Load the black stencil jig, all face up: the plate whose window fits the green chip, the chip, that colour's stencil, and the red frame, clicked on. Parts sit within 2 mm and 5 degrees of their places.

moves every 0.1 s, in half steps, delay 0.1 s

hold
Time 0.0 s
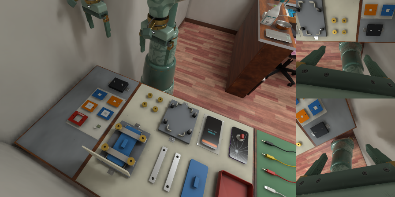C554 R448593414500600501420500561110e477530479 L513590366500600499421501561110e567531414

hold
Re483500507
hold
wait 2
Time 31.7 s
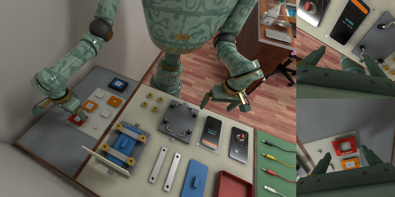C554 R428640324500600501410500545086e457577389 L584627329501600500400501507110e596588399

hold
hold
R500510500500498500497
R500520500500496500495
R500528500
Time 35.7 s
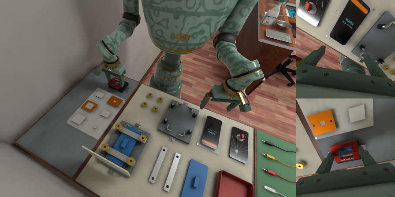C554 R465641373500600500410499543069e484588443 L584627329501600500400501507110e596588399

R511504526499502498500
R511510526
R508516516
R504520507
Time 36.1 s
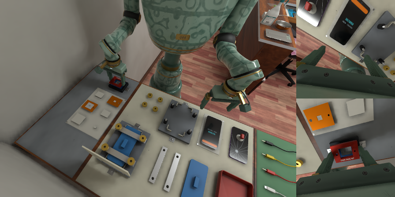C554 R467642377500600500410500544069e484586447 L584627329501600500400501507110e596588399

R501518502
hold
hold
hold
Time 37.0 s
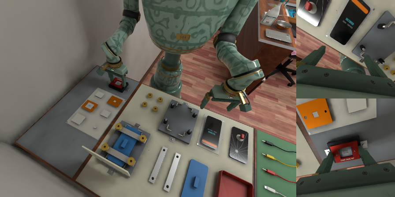C554 R467645378500600500410500544069e483586448 L584627329500600499400501507110e596588399

R501522502
hold
hold
R501516502
R501510502
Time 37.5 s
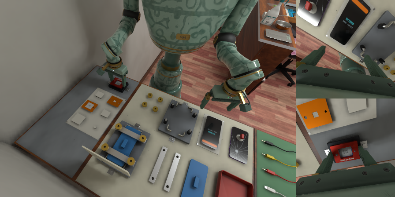C554 R467645378500600499410500544069e483586448 L584627329501600499400501507110e596588399

R501506502
R501504502
R501502502
hold
hold
hold
R501500502
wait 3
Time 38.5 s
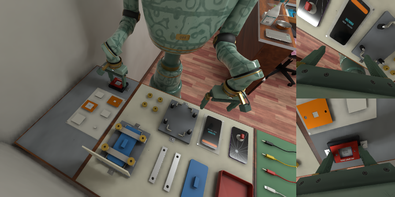C554 R467645378500600499410500544069e484586448 L584627329501600500400501507110e596588399

R501498502
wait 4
R501498502502500499514
hold
hold
hold
R500490500
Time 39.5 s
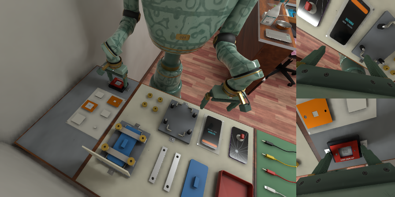C554 R468645378500600500410500544083e484586448 L584627329501600500400501507110e596588399

R500476500
R500456500
R500436500
R500432500e525502487
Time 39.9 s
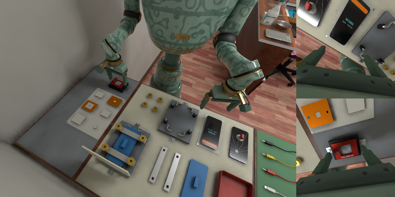C554 R467639378500600500410500544083e487586447 L584627329501600500400501507110e596588399

R500446500
R500468500
hold
R500496500
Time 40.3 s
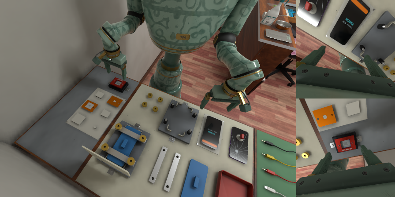C554 R468629378500600500410500544083e490587445 L584627329501600500400501507110e597588399

hold
hold
hold
hold
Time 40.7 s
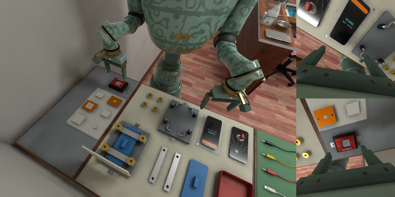C554 R468629378500600500410500544083e491587445 L584627329501600500400501507110e597588399

hold
hold
hold
hold
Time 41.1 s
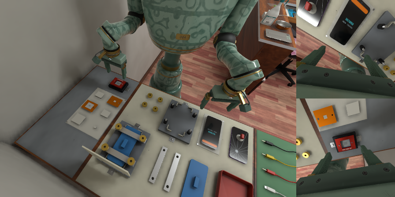C554 R468629378500600500410500544083e491587445 L584627329501600500400501507110e597588399

hold
hold
hold
hold
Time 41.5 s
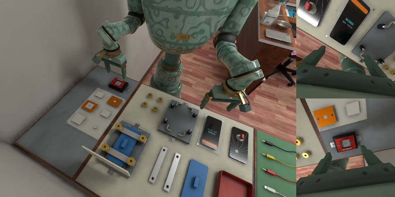C554 R468629378500600500410500544083e491587445 L584627329501600500400501507110e597588399

done
